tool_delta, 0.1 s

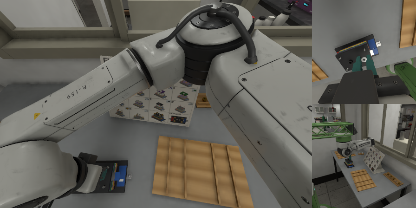R -181 402 -11, 0 100 0, 99 0 -16, 17. Base. Camera 528, 0 85 52, 100 0 0

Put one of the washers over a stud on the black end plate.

R471456499501500500496
